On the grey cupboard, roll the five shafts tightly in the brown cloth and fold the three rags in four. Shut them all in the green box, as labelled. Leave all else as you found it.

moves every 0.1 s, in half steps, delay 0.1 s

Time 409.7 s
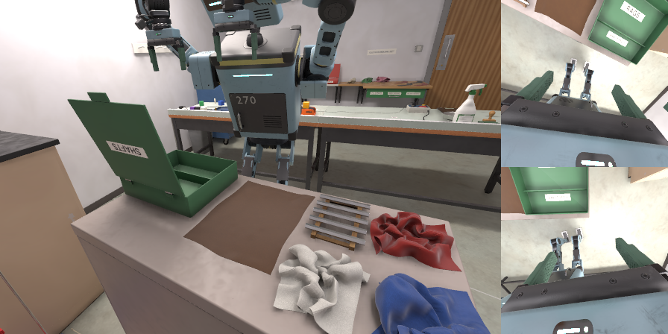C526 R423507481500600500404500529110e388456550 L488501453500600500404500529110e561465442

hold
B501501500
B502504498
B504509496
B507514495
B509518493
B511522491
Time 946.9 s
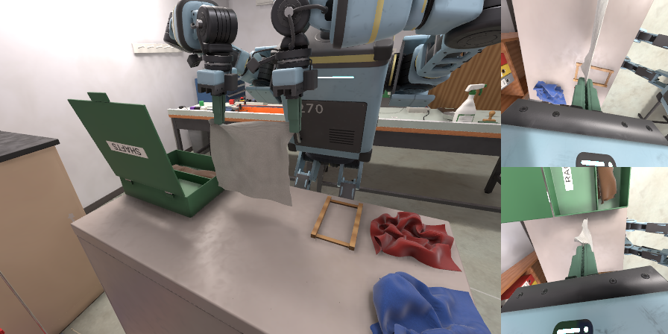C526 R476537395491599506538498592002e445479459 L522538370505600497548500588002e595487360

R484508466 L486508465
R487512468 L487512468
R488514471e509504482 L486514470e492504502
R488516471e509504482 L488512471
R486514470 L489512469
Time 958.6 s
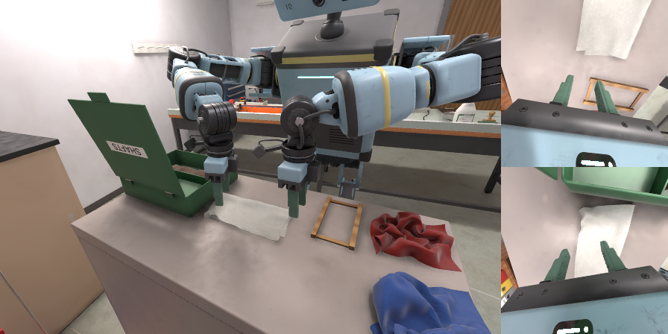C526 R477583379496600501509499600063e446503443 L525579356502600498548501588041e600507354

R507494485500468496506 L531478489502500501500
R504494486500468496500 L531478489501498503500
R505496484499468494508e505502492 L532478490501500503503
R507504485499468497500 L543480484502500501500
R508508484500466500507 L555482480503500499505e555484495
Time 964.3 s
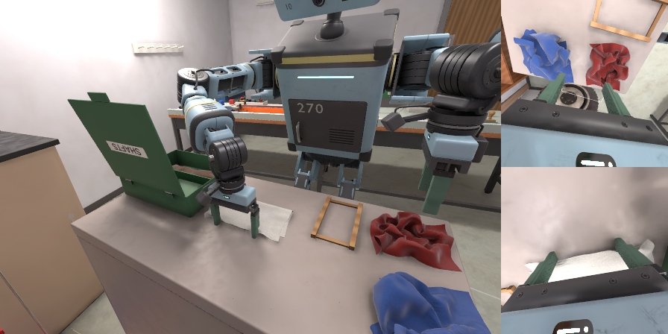C526 R485602369500600499412500547108e454518434 L578562336500600499548501588071e652502356

R506502509
R505502508
R504500509
R504502509
R505502508
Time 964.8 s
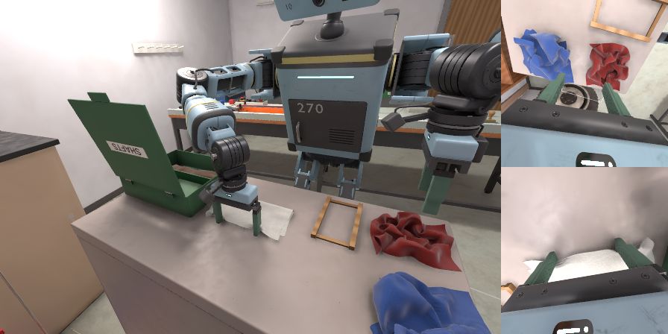C526 R486602371500600500412500547108e453518434 L578562336500600499548501588071e652502356

hold
hold
hold
R499500497
R495498492
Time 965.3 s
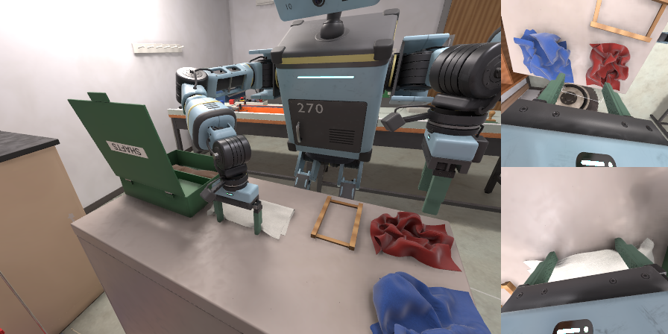C526 R486602372500600500412500547108e453518434 L578562336500600499548501588071e652502356

R493496489500502500500
R495494490502502501490
R499484494500502500491
R502472501500500500482
R500466504
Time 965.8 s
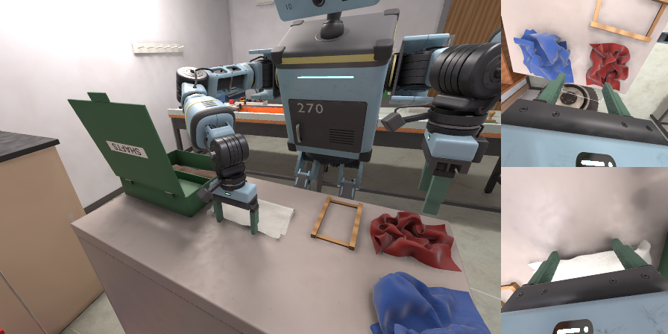C526 R485600370500600500412500548098e453517434 L578562336500600499548501588071e652502356

R501468506500500500486
R509482520500502500500
R516494531500502500488
R519498538500502500500e490484512
R519500538500504500487
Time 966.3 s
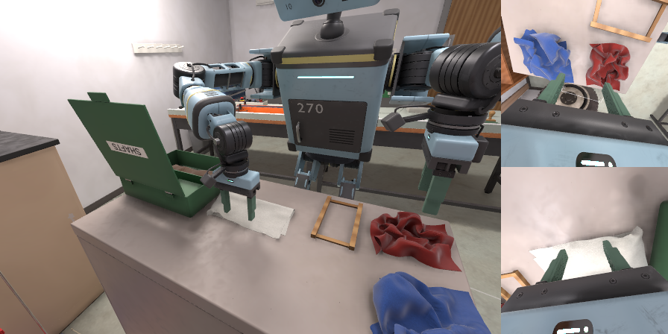C526 R488594376500600500413500549066e450512437 L578562336500600499548501588071e652502356

R520500539
R519502538501502498500
R515506528
R511512521500502500496
R510516518
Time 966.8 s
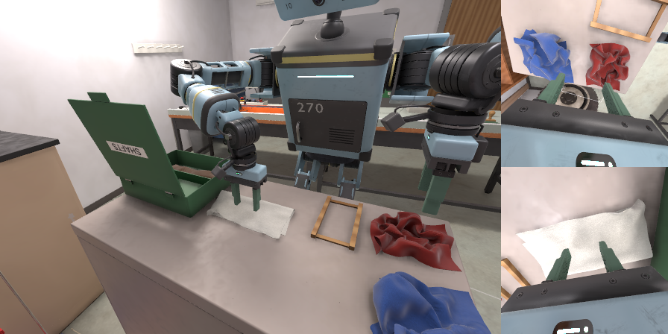C526 R493596385500600500414500551049e448512440 L578562336500600499548501588071e652502356

R509514515
R506508509
R502502504
hold
hold
R500502500
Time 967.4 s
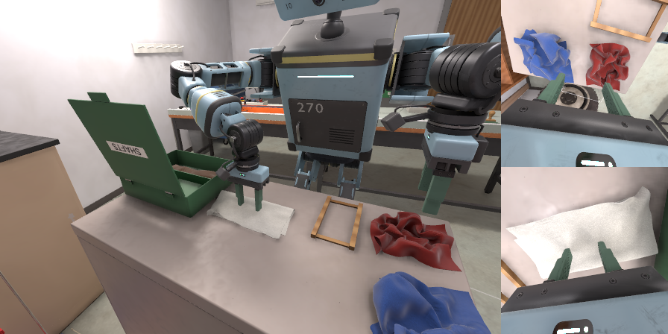C526 R494597387500600500414500551049e447513441 L578562336500600499548501588071e652502356

R498508499
R498512499500498500500
R500510500
R500510500
R498510499
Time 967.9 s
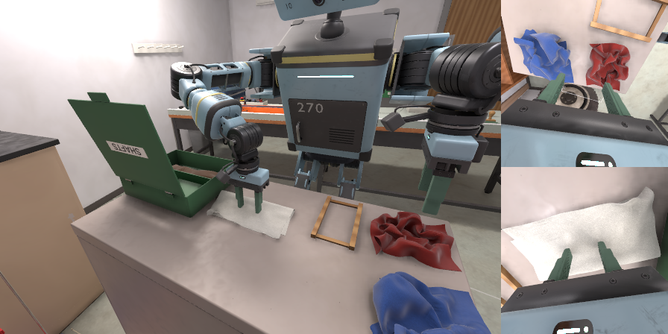C526 R494600387500600500414500551049e447514441 L578562336500600499548501588071e652502356

R498510499
R500510500
R500510500
hold
R500500500
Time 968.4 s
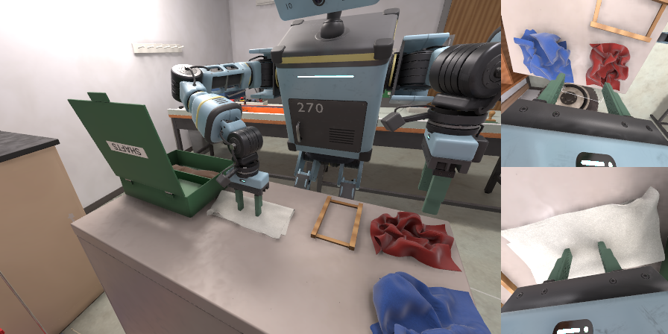C526 R494602387500600500414500551049e448516440 L578562337500600499548501588071e652502356

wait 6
R500504500
R500506500
R500506500
R500508500
hold
R500508500500500500494
hold
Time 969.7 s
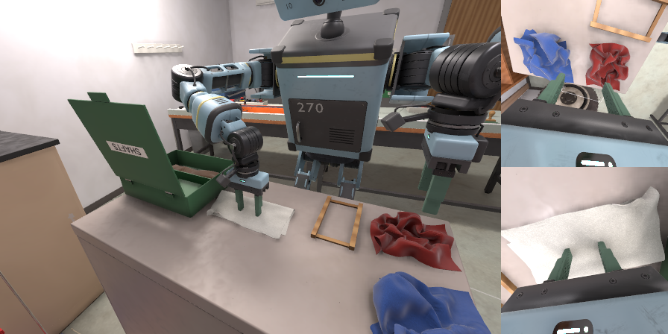C526 R494602387500600500414500551049e448516440 L578562337500600499548501588071e652502356

R500506500
hold
R499506502501500498496
hold
R500508500500500500495
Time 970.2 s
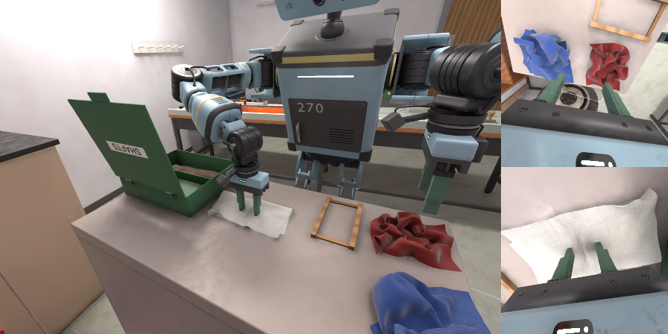C526 R494602387501600500414500551040e448516440 L578562337500600499548501588071e652502356

hold
R501508503502500501496
R499506502
R499506502500500500495
R499508502
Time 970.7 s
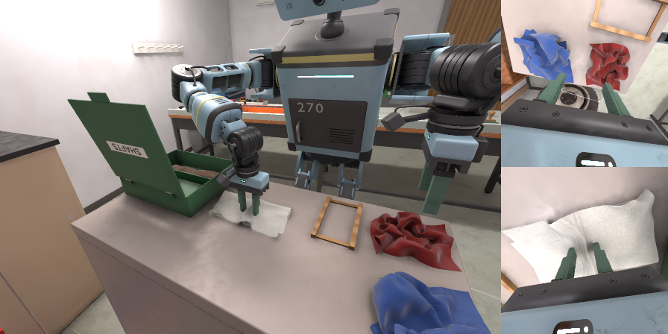C526 R494602387500600500414500551027e448516440 L578562336500600499548501588071e652502356

R499508502502500501496
hold
R499508502501500498495
hold
R499506502502500501495
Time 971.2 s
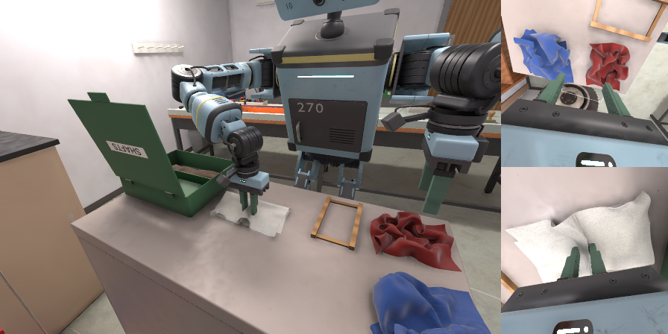C526 R494602387501600500414501551019e448516440 L578562337500600499548501588071e652502356

hold
R499508502500500500495
hold
R499506502502500501495
hold
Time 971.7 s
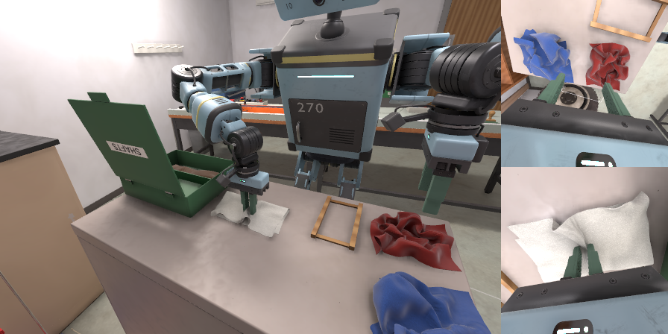C526 R494602387500600500414500550009e448516440 L578562337500600499548501588071e652502356

R499508502502500501496
hold
hold
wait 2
R499508502501500498490
hold
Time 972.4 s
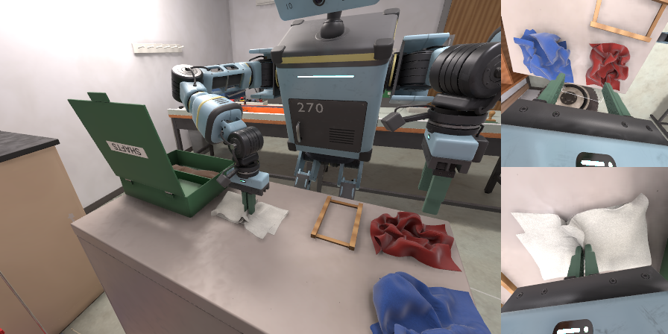C526 R494602387500600500414500550004e448516440 L578562337500600499548501588071e652502356

R501508503500500500500
hold
R499506502
hold
R499508502
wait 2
R499498502
R499488502
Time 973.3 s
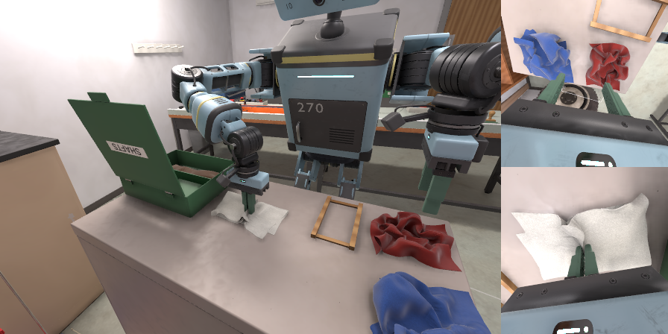C526 R494602387500600500414500550004e448516440 L578562337500600499548501588071e652502356

R500478500
R500474500500502500500
R500468500
R498460499
R498458499
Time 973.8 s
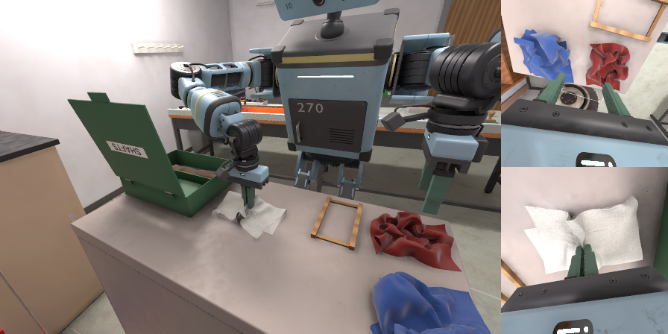C526 R494595387500600500414500551004e447512442 L578562336500600499548501588071e652502356

R500458500
R500458500e501472503
R498458499
R498458499
R497458501
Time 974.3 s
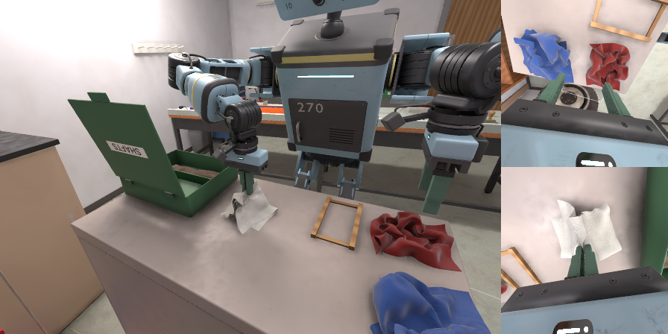C526 R493584387500600500414500551004e446506443 L578562336500600499548501588071e652502356

R494456501
R490452501
R489452502
R487452501e496474514
R487452501e497470512
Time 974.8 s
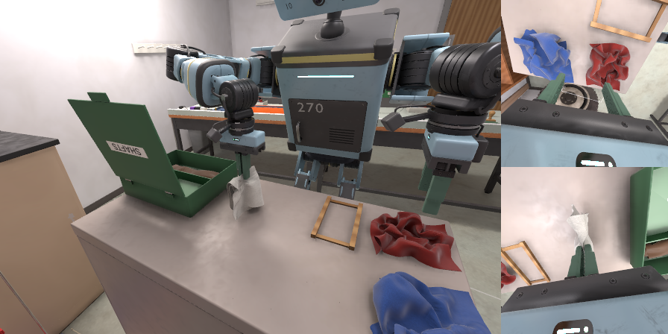C526 R491570387500600500414500551004e444499447 L578562336500600499548501588071e652502356

R487454501
R485464505
R480470506500498500500
R477478507500496500500
R479478508
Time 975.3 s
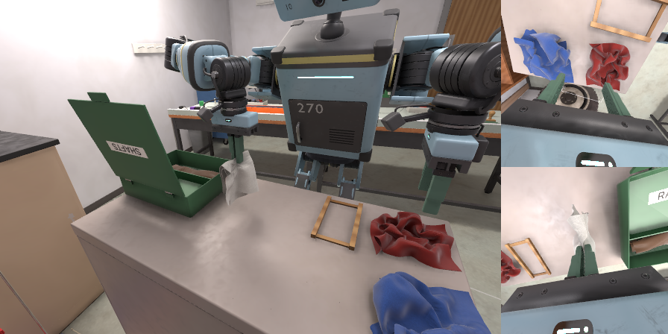C526 R487560388500600500414500550004e443495451 L578562336500600499548501588071e652502356

R479478508502498501500
R480480506502496501500
R489488502500498500500
hold
R500500500
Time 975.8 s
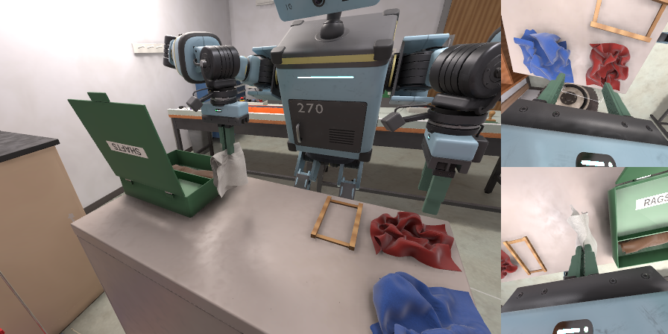C526 R482555390500600500412500548004e441494455 L578562336500600499548501588071e652502356

hold
hold
hold
hold
hold
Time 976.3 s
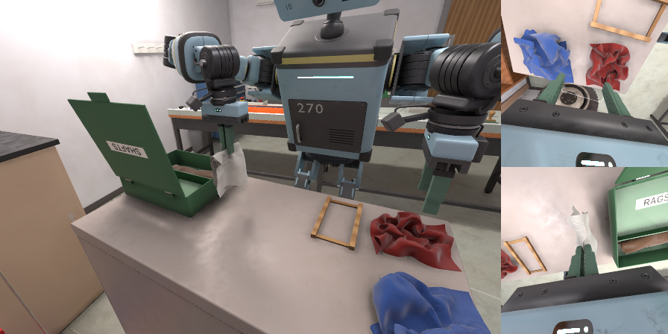C526 R482555390500600501412500548004e441494455 L578562336500600499548501588071e652502356

hold
R476498511
R452494524
R444494529e477502547
R447494528e481500545
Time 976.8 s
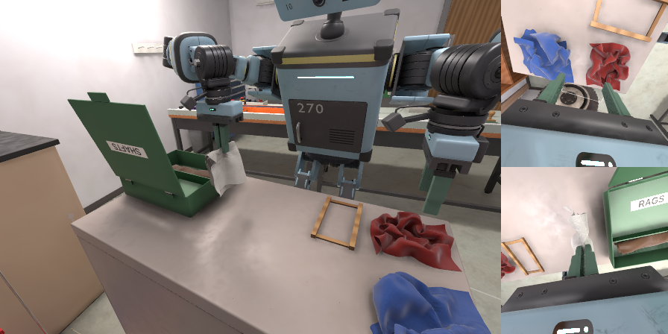C526 R477554392500600501412500548004e439495459 L578562336500600499548501588071e652502356

R445494527e482500548
R445496527500500500500
R447498528
R447504528
R447508528
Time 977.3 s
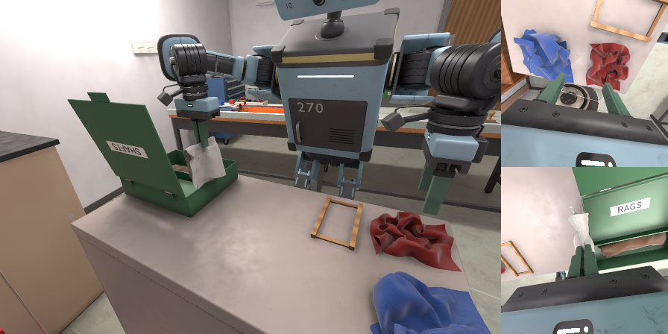C526 R461553401500600500412500548004e433497474 L578562336500600499548501588071e652502356

R447508528
R446508530
R449510529
R459522524e495508530
R467536519
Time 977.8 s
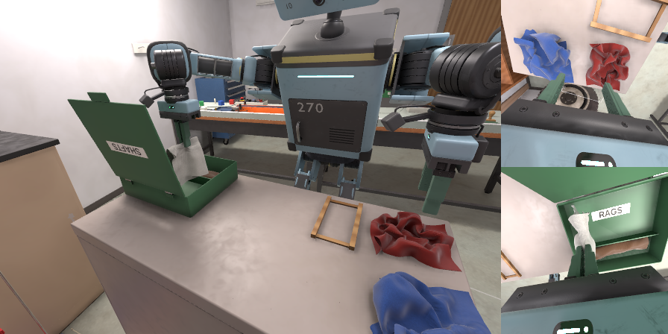C526 R446556409500600500412500548004e431500485 L578562336500600499548501588071e652502356

R469540516
R470542517
R470542517
R470540517
R472534515
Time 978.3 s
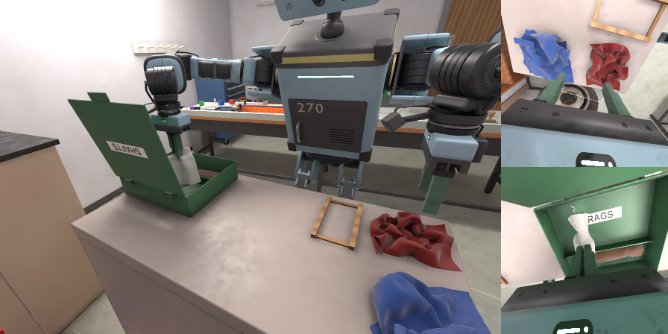C526 R439566413500600500412500548004e430505489 L578562336500600499548501588071e652502356

R473528513
R474526515
R473526516
R472526515
R473524513
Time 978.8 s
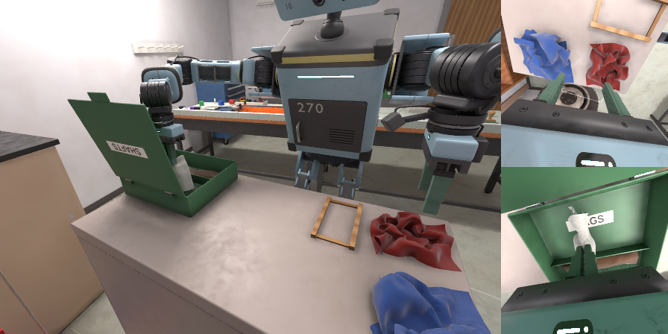C526 R431575417500600500412500548004e429508493 L578562336500600499548501588071e652502356

R474524515
R473524516
R472522515498500499500e500502514
R474522515
R475520513498500496500
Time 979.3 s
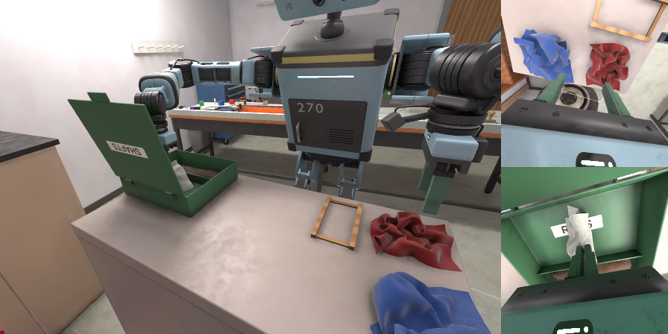C526 R423582421501600499412501548004e429511497 L578562336500600499548501588071e652502356

R474520515498500496500
R474520515498500496500
R474520515498500496500
R474520515498500496500
R474520515498500496500
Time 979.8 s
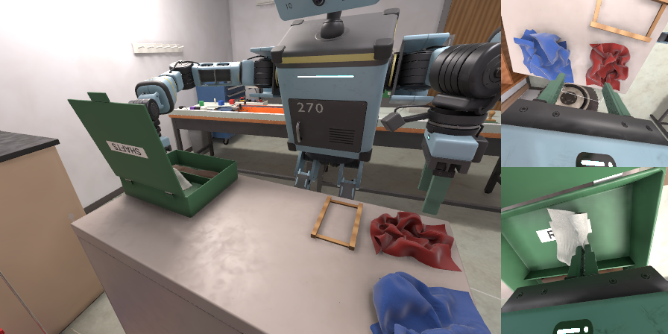C526 R416588425505600497412506547004e429513500 L578562336500600499548501588071e652502356

R474520515498500496500
R475520513498500496500
R476516511498500496500
R478514512498502496500
R481514512498502496500
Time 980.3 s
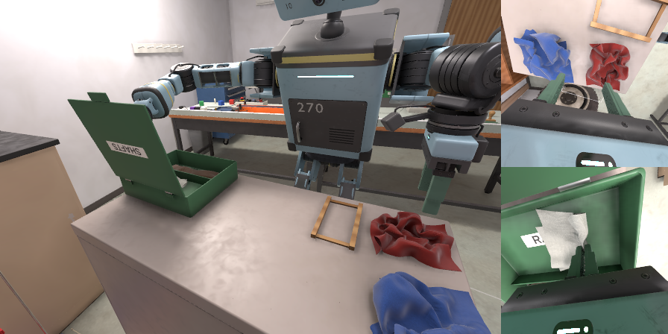C526 R409593429509599495413510547004e429515501 L578562336500600499548501588071e652502356

R481512512498500496500
R481512512498500496500
R479514511498500496500
R486512508498500496500
R490510505498500496500
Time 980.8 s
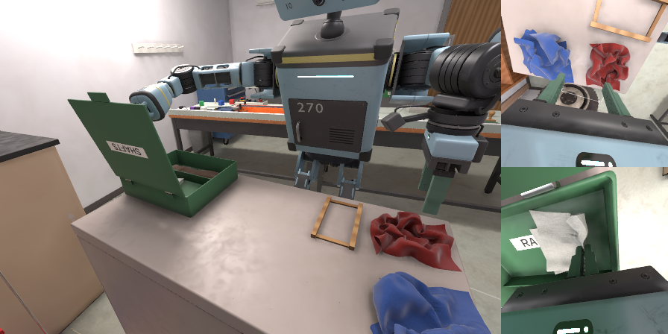C526 R404596432513599493413515547004e429517501 L578562336500600499548501588071e652502356

R492508505498500496500
R493508503
hold
hold
hold
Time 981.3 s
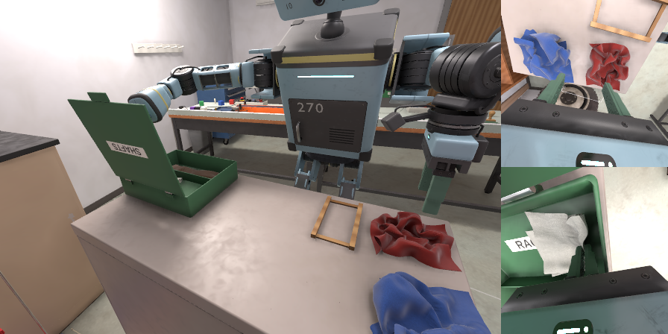C526 R402598433515599492413517547004e429518500 L578562336500600499548501588071e652502356

hold
R500502500501500498510
hold
R500500500
R499498502501500503500
R497494501503500507500
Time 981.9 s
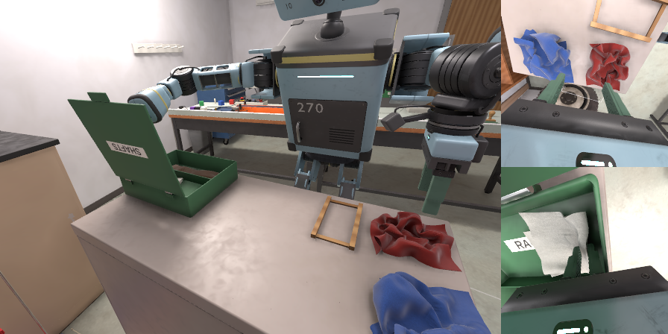C526 R402598433515599492414517547014e429518500 L578562336500600499548501588071e652502356

R497492501505500508500
R497492501505500508500e499488497
R497492501505500508503
R497490501505500508500
R498492503503500507500
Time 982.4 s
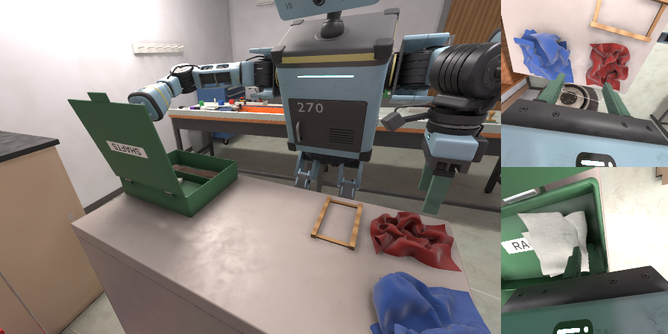C526 R401596433508600496413509548017e429516500 L578562336500600499548501588071e652502356

R496490502503500507500
R496486502503500507500
R494484501503500507500
R496484502504500505503
R500478500
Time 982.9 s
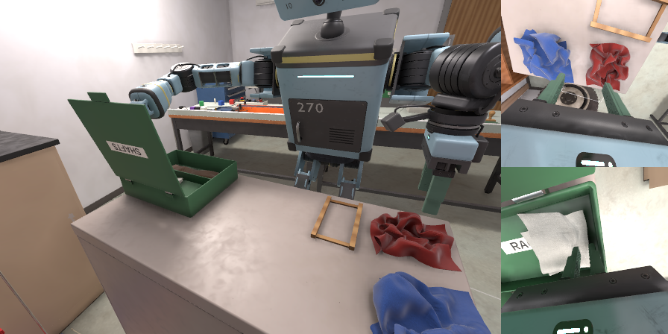C526 R400593434502600499412502548017e429514501 L578562336500600499548501588071e652502356

R504470498502500501504
R507466497
R509468496500500500512
R516472493
R524476492500500500512
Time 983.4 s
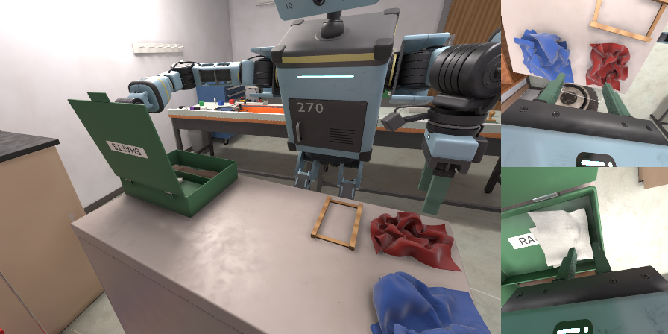C526 R402584433501600500412501548036e429513503 L578562336500600499548501588071e652502356

R528476489
R527476487500500500513
R527478487
R526480488
R516486493
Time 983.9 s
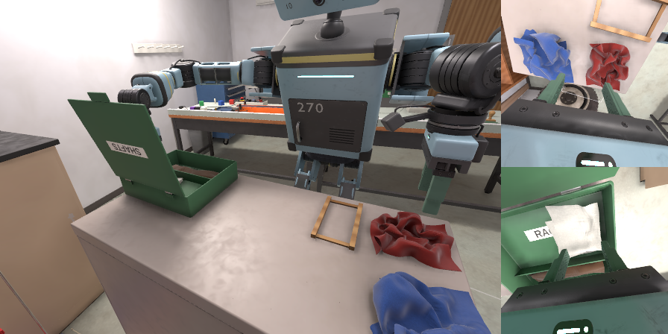C526 R409579430501600500412500548060e430511503 L578562336500600499548501588071e652502356

hold
hold
hold
R514494492497490498500 L508508491500498500495
R529486488494480494500 L514518481500494500491
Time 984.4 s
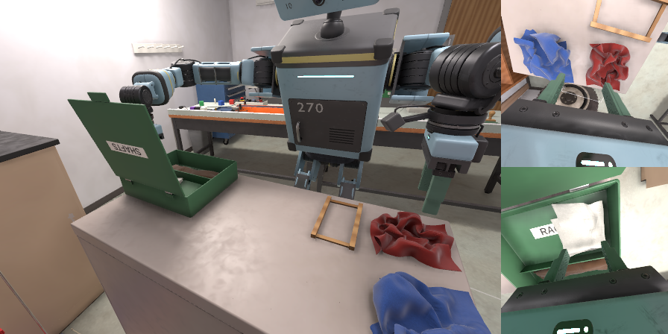C526 R412576429501600499411501545060e430511503 L579562336500600499547501588066e653502356

R535482486494478494500 L519522477500492500500
R533482485496478495500e499490497 L519522477500492500496
R533484485494476494500e499486497 L517520477500494500500
R534482484494478494500e501492498 L517520477500494500496
R533482485494478494500 L517520477500492500500
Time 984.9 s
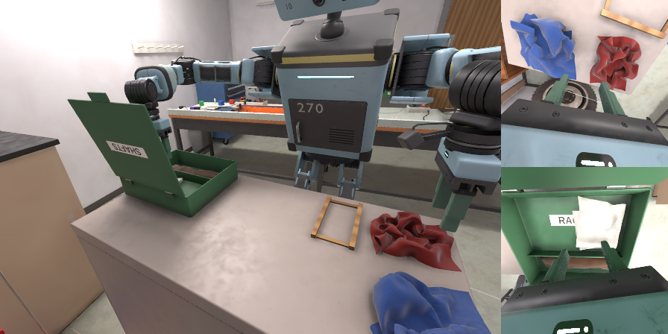C526 R421572425507600495403508525060e430509503 L584568329500600499541500591054e655505357

R531482484494478494500 L517520477500492500496
R533484485494478494500 L518520478500494500500
R533484485494478494500 L517520477500494500496
R533484485496476495500 L517520477500492500500
R534484484494476494500 L517520477500494500497
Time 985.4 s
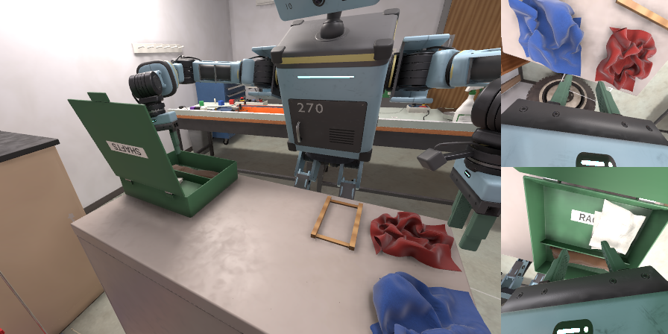C526 R429567421513599492401514505060e430509502 L588573324500600500535500594046e656507357

R540492482488476493500 L513522482500496500500
R544500478483474489497 L507524488
R545502477480472490500 L503522492
R548500476480472490500 L503522492500500500496e498502499
R548502476481472488500e500502496 L505522492e498504499
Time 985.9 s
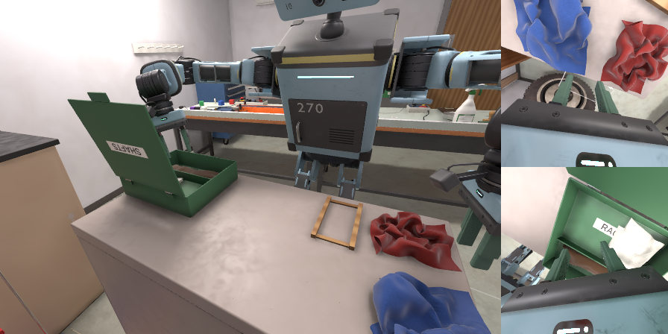C526 R442566415525595483405520475057e429510501 L591580320500600500533500594039e656510357

R545502477481472488500e500500496 L504520490e498508499
R547500475480472490500 L504522490e498508499
R547504478480472490500 L504526490500500500496e498510499
R547502478480472490500 L504522490e498508499
R548500476480474490500 L504520490e494502498
